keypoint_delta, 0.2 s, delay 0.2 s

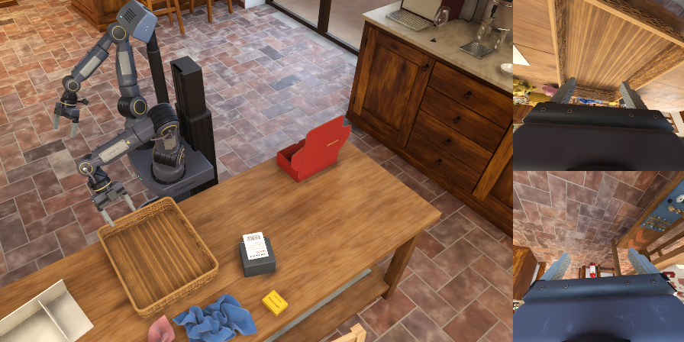R -900 1199 1467, -28 85 -45, 85 0 -53, 110. L -504 1183 949, 41 85 -34, 65 0 76, 85. Base. Camera 2112, 0 71 71, 100 0 0

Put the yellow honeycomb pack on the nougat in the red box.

R501500500500499501500499501 L603499455499501500499501501 B500500500
